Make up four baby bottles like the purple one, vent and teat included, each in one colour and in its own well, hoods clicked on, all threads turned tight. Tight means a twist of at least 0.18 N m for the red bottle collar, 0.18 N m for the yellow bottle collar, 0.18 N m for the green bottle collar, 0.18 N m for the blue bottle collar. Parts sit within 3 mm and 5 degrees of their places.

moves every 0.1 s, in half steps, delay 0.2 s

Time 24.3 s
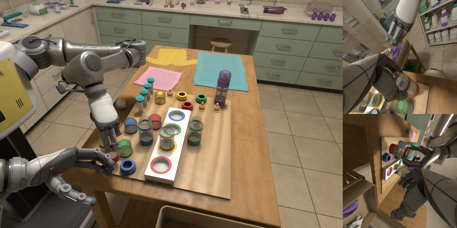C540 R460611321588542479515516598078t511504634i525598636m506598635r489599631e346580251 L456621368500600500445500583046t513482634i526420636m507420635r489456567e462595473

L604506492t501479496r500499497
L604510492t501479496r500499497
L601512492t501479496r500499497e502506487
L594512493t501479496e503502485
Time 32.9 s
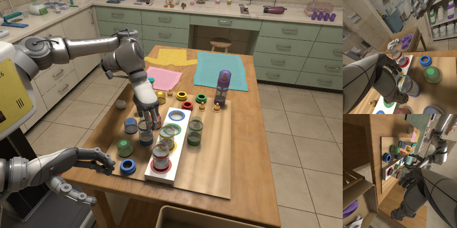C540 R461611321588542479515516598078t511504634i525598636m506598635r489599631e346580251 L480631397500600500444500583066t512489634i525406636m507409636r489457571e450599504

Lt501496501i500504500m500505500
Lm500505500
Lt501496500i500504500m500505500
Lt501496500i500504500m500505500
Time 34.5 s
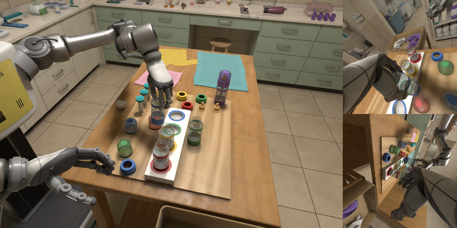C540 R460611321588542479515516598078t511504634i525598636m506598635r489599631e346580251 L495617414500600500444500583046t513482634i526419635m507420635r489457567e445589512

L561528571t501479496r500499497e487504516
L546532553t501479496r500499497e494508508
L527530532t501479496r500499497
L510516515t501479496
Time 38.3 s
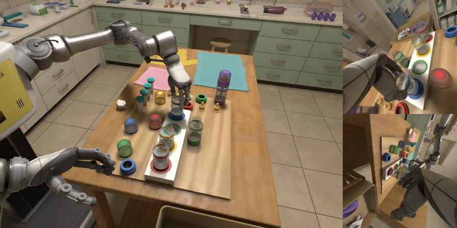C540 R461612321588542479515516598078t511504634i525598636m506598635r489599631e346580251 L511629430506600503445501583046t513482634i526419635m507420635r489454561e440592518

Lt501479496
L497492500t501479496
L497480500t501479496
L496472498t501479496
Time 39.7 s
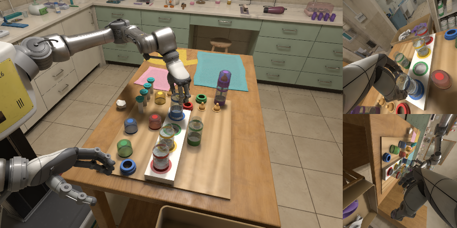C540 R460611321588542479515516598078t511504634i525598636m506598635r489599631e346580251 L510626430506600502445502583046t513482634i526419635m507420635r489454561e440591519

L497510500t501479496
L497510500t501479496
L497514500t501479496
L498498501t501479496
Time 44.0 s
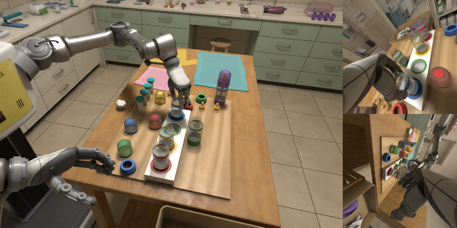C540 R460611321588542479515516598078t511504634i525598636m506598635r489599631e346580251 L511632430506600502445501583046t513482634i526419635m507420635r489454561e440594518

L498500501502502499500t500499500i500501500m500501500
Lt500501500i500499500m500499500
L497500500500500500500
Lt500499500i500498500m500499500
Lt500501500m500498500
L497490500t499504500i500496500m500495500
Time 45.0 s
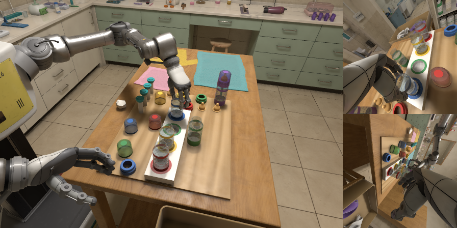C540 R461611321588542479515516598078t511504634i525598636m506598635r489599631e346580251 L511629430506600503445501584061t512489634i526412635m507412635r489455563e441592518

L525454447500500503500
L539486419500498506500m500499500r500500503
L544500407498500504500
L542504408498500504500
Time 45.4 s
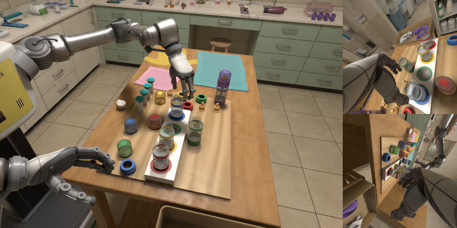C540 R460611321588542479515516598078t511504634i525598636m506598635r489599631e346580251 L514617422504600502445500584075t511495634i526404635m507404635r489457570e449590507

L542508411497500503500
L534512423498500501500e535506418
L524520445498500501500
L514520470
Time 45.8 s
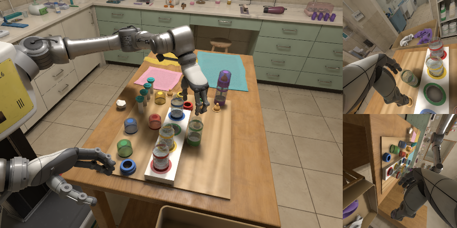C540 R461611321588542479515516598078t511504634i525598636m506598635r489599631e346580251 L524618403500600501445499584075t511495634i526404635m507404635r489457571e458592488

L505512490
hold
hold
hold
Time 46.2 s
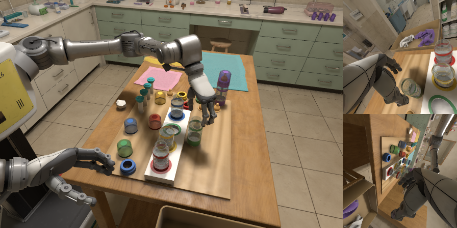C540 R461611321588542479515516598078t511504634i525598636m506598635r489599631e346580251 L527622397499600501445499584075t511495634i526404635m507404635r489457571e459593484

hold
hold
L498498501
hold
L498498501
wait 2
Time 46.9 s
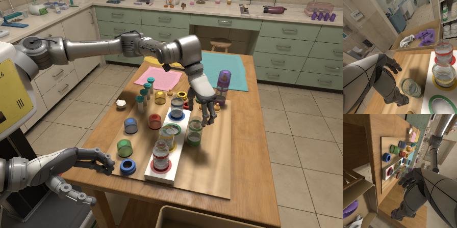C540 R460611321588542479515516598078t511504634i525598636m506598635r489599631e346580251 L527622397500600501445499584075t511495634i526404635m507404635r489457571e459593484

L497518503t500498500i499503500m500503500
L497538503t501496500i499505500m500505500
L498546501i500505500m500505500
L497544500t501496500i500505500m500505500
L497534500499500498500t501496500i500505500m500505500
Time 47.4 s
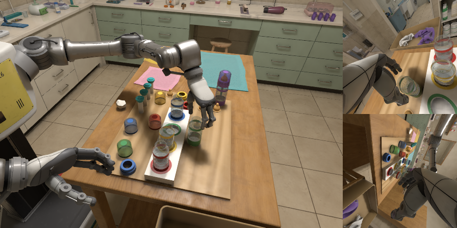C540 R461611321588542479515516598078t511504634i525598636m506598635r489599631e346580251 L527629397500600501445499584067t512491634i526409635m507408635r489457571e459597485

L496522501t501496500i500505500m500505500
L497510503t501496500i500505500m500505500
Lt501496500i500505500m500505500
Lt501496500i500505500m500505500
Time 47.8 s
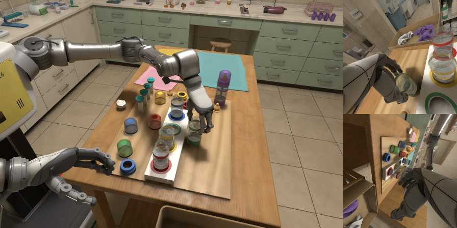C540 R460611321588542479515516598078t511504634i525598636m506598635r489599631e346580251 L526634397500600500445500584058t512487634i526414635m507414635r489457571e458600486

Lt501496500i500505500m500505500
Lt501496500i500505500m500505500
Lt500501500i500500499m500505500
Li500499500m500502500
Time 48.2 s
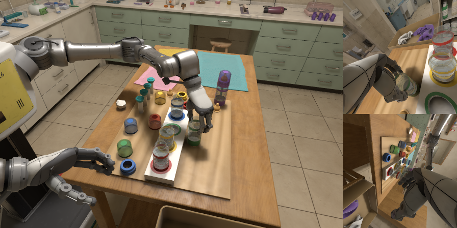C540 R460611321588542479515516598078t511504634i525598636m506598635r489599631e346580251 L527634397500600500445500584049t513485634i526419635m507420636r489457571e458600486

L497494500t501492499i500504499m500502499r500500499
L497476500t501482498i499508499m500505498r500500497
L496454501t502477496i499511498m500509497
L485432507t501479496r500500497
L472424513t501479496i499512498m500510497r500500497
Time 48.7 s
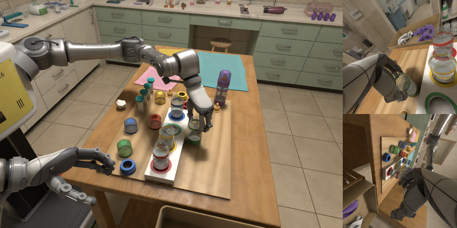C540 R461611321588542479515516598078t511504634i525598636m506598635r489599631e346580251 L527631397500600500445500584047t513483634i526420635m507421635r489457569e459598485

L447448527t501480496r500500497e487470540
L425476538t501480496r500500497
L417502542t501480496r500499497
L423514540t501480496r500499497
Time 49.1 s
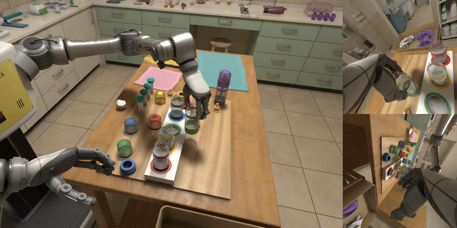C540 R460611321588542480515516598078t511504634i525598636m506598635r489599631e346580251 L516619402501600500445500583046t513482634i526420635m507421635r489457565e455592495

L448528526t501479496r500499497
L475536511t501479496
L491526502t501479496r500499498
Lt501479496
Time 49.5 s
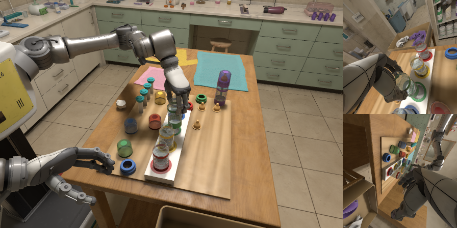C540 R460611321588542479515516598078t511504634i525598636m506598635r489599631e346580251 L505623408501600500445501583046t513482634i526420635m507421635r489456562e450594505

Lt501479496r500498499
Lt501479496
L498498501t501479496
Lt501479496
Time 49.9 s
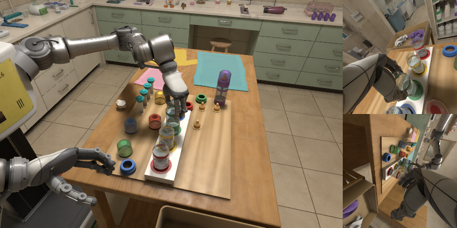C540 R461611321588542479515516598078t511504634i525598636m506598635r489599631e346580251 L505625408500600500445500584046t513482634i526420635m507421635r489454560e450595505

L498502501498500504500t501479496
L500506500495500507500t501479496
L500506500494500505500t501479496
Lt501479496
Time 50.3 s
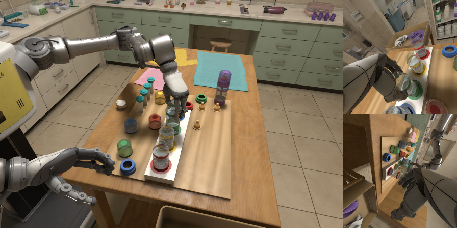C540 R460611321588542479515516598078t511504634i525598636m506598635r489599631e346580251 L505626408498600499445500584046t513482634i526420635m507421635r489453560e450595505

L498500501498498501500t501479496
Lt501479496
L498498501t501479496
Lt501479497
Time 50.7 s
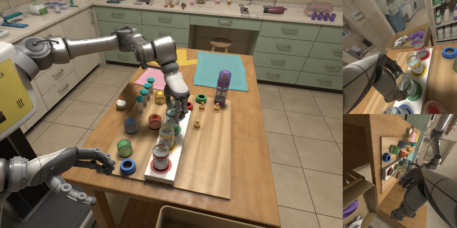C540 R460611321588542479515516598078t511504634i525598636m506598635r489599631e346580251 L505627408496600497444501583046t513482634i526420635m507421635r489453560e450596505

L497500503t501479497
L496502501t501479496
L497504500t502479496
L497506500t502479496
L498508501t502479496
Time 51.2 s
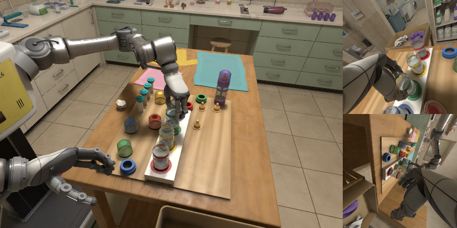C540 R460611321588542479515516598078t511504634i525598636m506598635r489599631e346580251 L505627408496600497444501583046t513482634i526420635m507421635r489453560e450596505

L498508501t502479496
L497508500t502479496
L497508500t502479496
L497508500t502479496
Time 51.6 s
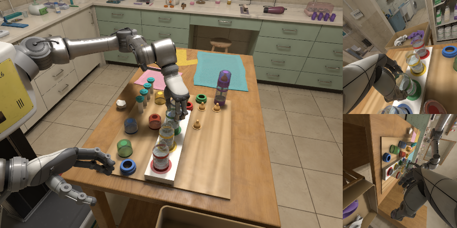C540 R460611321588542479515516598078t511504634i525598636m506598635r489599631e346580251 L505629408496600497444500583046t513482634i526420635m507421635r489453560e449597505

L497506500t502479496
L497506500t502479496
L498506501t502479496
Lt502479496
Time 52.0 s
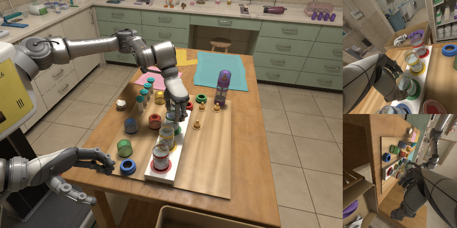C540 R460611321588542479515516598078t511504634i525598636m506598635r489599631e346580251 L505632408496600497444500583046t513482634i526420635m507421635r489453560e449598505

Lt502479496
Lt502479496
Lt502479496
L497500500500502500500t501489499i499506499m500505499
Lt500501500i500501500m500501500
Li500499500m500499500
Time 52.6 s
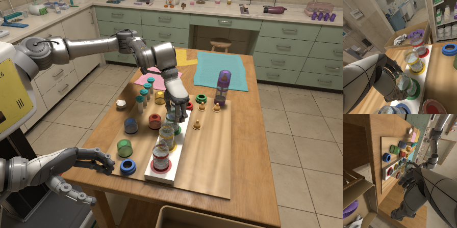C540 R460611321588542479515516598078t511504634i525598636m506598635r489599631e346580251 L505632408496600497445500583046t513482634i526420635m507421635r489453560e449599505

hold
Lt500499500i500499500m500499500
L498498501t500501500i500499500m500499500
L498488501t499504500i500494500m500494500
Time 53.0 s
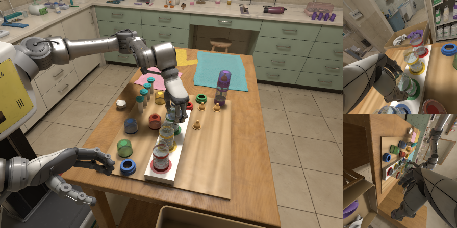C540 R460611321588542479515516598078t511504634i525598636m506598635r489599631e346580251 L505632408496600497445500584050t513484634i526418635m507419635r489453560e449599505

L498472501t499506500i499492500m500490500r500502505
L497446500t499503500i499494500m500493500r500501506
L497418500t500500499r500501506
L490420519500496500500t500498500r500501506
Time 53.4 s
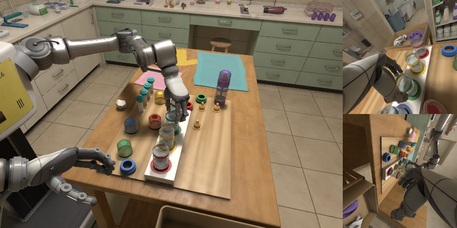C540 R461611321588542479515516598078t511504634i525598636m506598635r489599631e346580251 L505627408496600497445501584062t512489634i526411635m507411635r489455564e450596505

L473446552502490499500
L460476579502488499500r500501504
L455492592502486499500e437470580
L455506594502484499500
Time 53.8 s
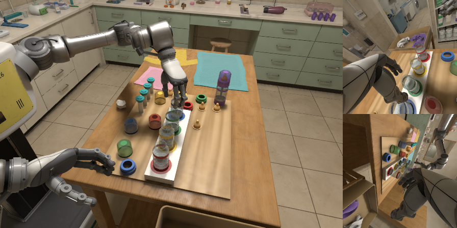C540 R460611321588542480515516598078t511504634i525598636m506598635r489599631e346580251 L501615417497600497440501580060t512487634i525411635m507411635r489456570e444589513

L453514593503484500500
L453518590503486500500
L453520590503486500500
L455522592503486500500
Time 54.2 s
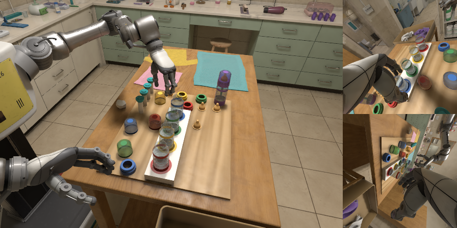C540 R460611321588542480515516598078t511504634i525598636m506598635r489599631e346580251 L491617437499600498432500573060t512487634i525411635m507411635r489456571e427581530

L455522592503486500500
L455520589502486499500
L454520587502486499500
L460522576503488500500
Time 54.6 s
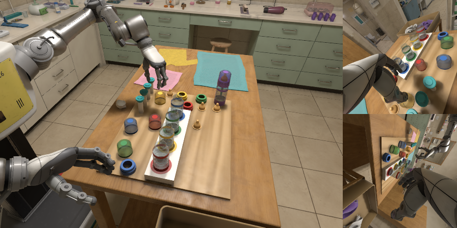C540 R461611321588542480515516598078t511504634i525598636m506598635r489599631e346580251 L482622457500600499424500565060t512487634i525411635m507411635r489456571e404566540

L472522556501490502500
L483518533
L492508515500498500500
hold
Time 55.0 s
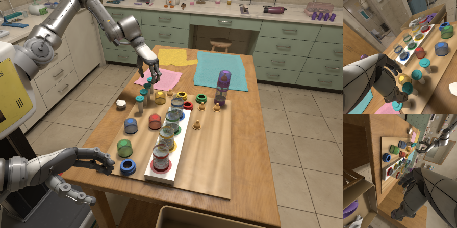C540 R460611321588542479515516598078t511504634i525598636m506598635r489599631e346580251 L476627469500600500420500560060t512487634i525411635m507411635r489456571e391553540

hold
hold
hold
L499512498t500498500i500502500m500502500
L499526498t501495500i500505500m500505500
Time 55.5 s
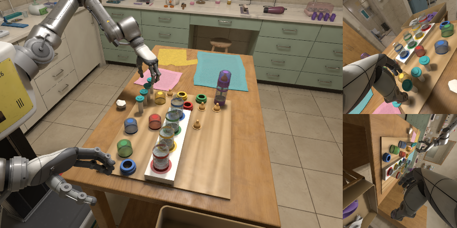C540 R461611321588542479515516598078t511504634i525598636m506598635r489599631e347580251 L476627470500600500420500560060t512487634i525411635m507411635r489456571e390552540

L497532497
L497528497t501496500i500505500m500505500
L497522500t501496500i500505500m500505500
L497516500i500505500m500505500
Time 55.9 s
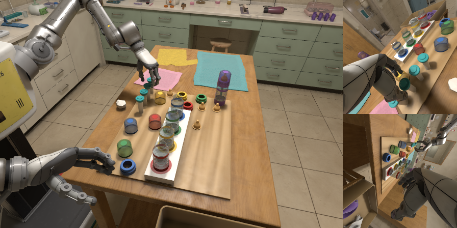C540 R461611321588542479515516598078t511504634i525598636m506598635r489599631e346580251 L476634469500600500420500560050t513482634i525417635m507417635r489456571e392555540

Lt501496500i500505500m500505500
Lt501496500i500505500m500505500
Li500504500m500505500
Lt501496500i500505500m500505500
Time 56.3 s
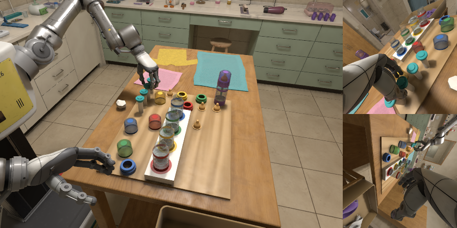C540 R461611321588542479515516598078t511504634i525598636m506598635r489599631e346580251 L476636469500600500420500560040t514478634i525422635m507422635r489456571e393556540

Lt501496500i500505500m500505500
Lt500501500m500505500
Lt500497499i500501499m500501499
L498494501t501489498i499503499m500503498r500500498
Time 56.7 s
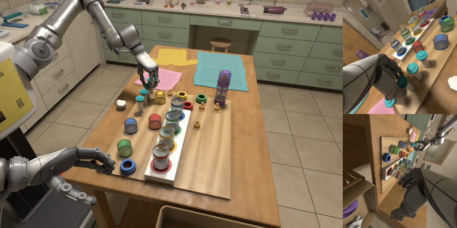C540 R461611321588542479515516598078t511504634i525598636m506598635r489599631e346580251 L476636469500600500420500560034t514477634i526427636m507427636r489456571e393556540

L497474500t502481496i499505498m500505497r500500497
L497446500t501482496i499507498m499507497r500500497
L497418500t501483496i499509498m499508497r500500497
L497400500t501484497m499508498r500500497
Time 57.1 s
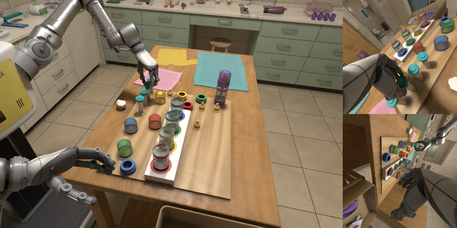C540 R461611321588542479515516598078t511504634i525598636m506598635r489599631e346580251 L476630469500600500420500560032t514475634i525426635m507427635r489456569e391553540

L499394496t501484497m500508498r500500497
L505396490t501484496r500500497
L523412472t501483496r500499497
L542432451t501483496r500499497
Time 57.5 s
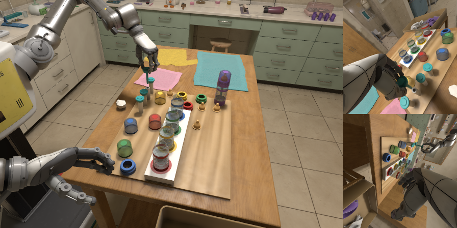C540 R460611321588542479515516598078t511504634i525598636m506598635r489599631e346580251 L476609468500600500420500560032t514475634i525427635m506427635r489456565e388551539

L557450435t501484496r500499497e638606489
L565460428t501484496e650606466
L565464423t501484496r500499498e643584443
L563464422t500484496
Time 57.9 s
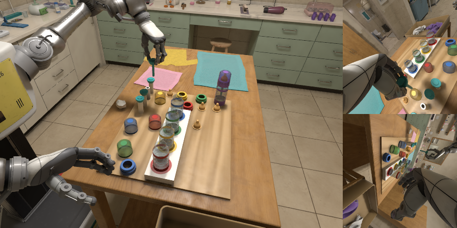C540 R461612321588542479515516598078t511504634i525598636m506598635r489599631e347580251 L488597456499600500420500560032t514475634i525427635m507427635r489455562e412569537

L561464421t500484496r500499499
L563468422t500484496
L562484425t500484496
L558506432t500484496
